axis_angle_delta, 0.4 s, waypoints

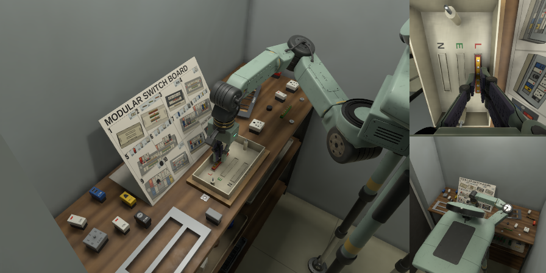R 570 151 837, 1 0 -100, 100 0 1, 9. Base. Camera 235 741 1566, 41 -60 -69, -82 -57 1

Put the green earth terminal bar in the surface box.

position: -0.3 -2.0 4.8; rotation: 0.22 0.98 0.00 0.5; gripper: 2.2
base: 0.0 0.0 0.0
